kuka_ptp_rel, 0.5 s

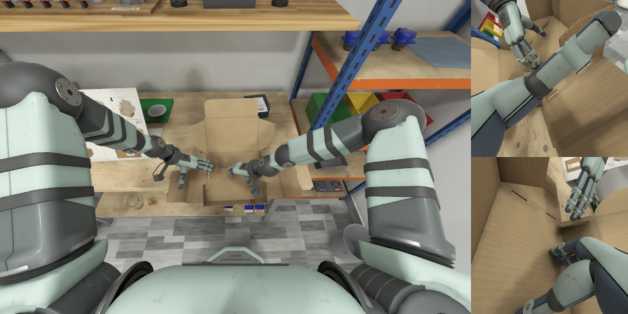R joints 107 19 39 112 9 16 -69, 433 -19 915, 0 -1 -100, 52 86 -1, 81, tips 13 -9 104, 18 88 105, 3 90 105, -10 89 102. L joints 125 13 -4 108 -27 -14 -82, 444 179 944, -3 12 -99, -23 97 12, 81, tips 103 -1 27, 23 -121 81, 4 -130 85, -15 -120 83. Torso joints 823. Base. Head 0 56. Camera 123 1 1544, 56 0 -83, 0 -100 0

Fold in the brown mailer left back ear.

R: PTP_REL {A1 0.02, A2 0.01, A3 0.00, A4 0.10, A5 0.01, A6 0.10, A7 0.01}
R: SET_middle({middle_x -0.8, middle_y -1.4, middle_z -0.8})
L: PTP_REL {A1 -3.60, A2 0.93, A3 3.18, A4 0.64, A5 -0.11, A6 7.75, A7 3.99}
L: SET_index({index_x -1.0, index_y 0.1, index_z 0.1})
L: SET_middle({middle_x -1.5, middle_y 1.6, middle_z 3.0})
L: SET_ring({ring_x 0.7, ring_y -0.7, ring_z -0.2})
